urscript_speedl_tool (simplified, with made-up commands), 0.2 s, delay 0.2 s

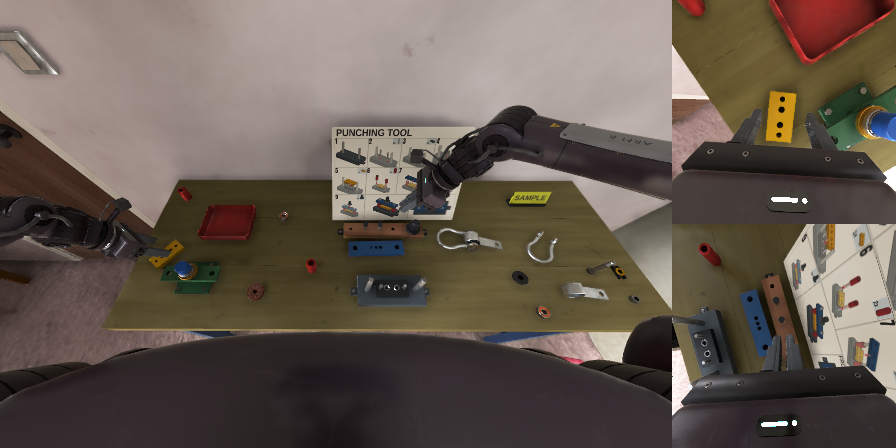R 192 499 381, -42 91 9, 20 0 98, 7. L -525 592 302, 21 94 27, 80 0 -59, 63. Base. Head 0 57. Camera 653, 0 84 54, 100 0 0

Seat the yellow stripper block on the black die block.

right: speedl(in_tool([-0.002, 0.002, 0.000, 0.00, 0.00, 0.00]), a=5)
right: rq_move(236)
left: speedl(in_tool([-0.002, 0.000, 0.004, 0.00, 0.00, 0.00]), a=5)
left: rq_move(109)
set_base([0.000, 0.000, 0.00])
set_head([0.00, 0.00])
